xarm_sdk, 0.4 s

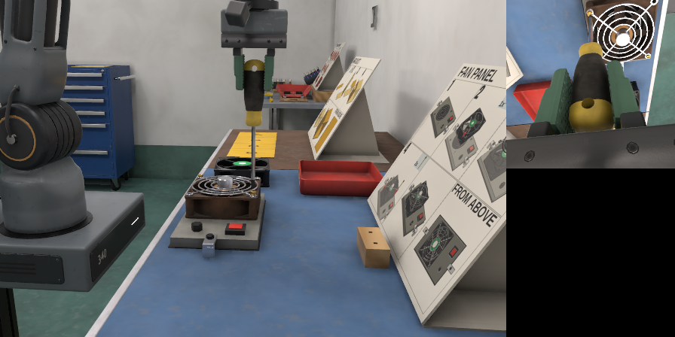R 443 -47 239, -1 1 -100, -100 -4 0, 31. Base. Camera 503 -768 288, -8 97 -25, 100 9 1
arm.set_servo_cartesian([443.0, -46.9, 239.1, 179.7, 0.8, -87.8])
arm.set_gripper_position(283)
base.move(0.0, 0.0, 0.0)

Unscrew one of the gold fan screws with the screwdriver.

arm.set_servo_cartesian([441.0, -46.2, 239.0, 180.2, 0.7, -87.8])
arm.set_gripper_position(197)
